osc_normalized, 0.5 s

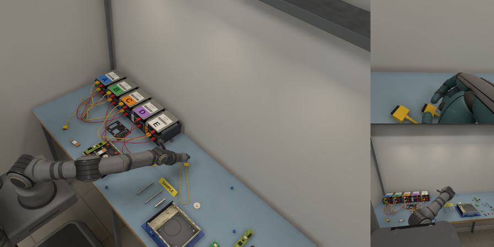R 646 -260 50, 36 33 -87, 74 -67 4, 9, tips 14 24 90, 14 55 92, 5 36 62. Base. Camera -51 -797 1203, 55 43 -72, 69 -72 10

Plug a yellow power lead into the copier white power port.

[0.060, 0.056, -0.113, 0.000, -0.001, -0.014, 0.78, 0.000, 0.000, 0.000, 0.000, 0.000, 0.000, 0.000, 0.000, 0.000, 0.000, 0.000, 0.000]
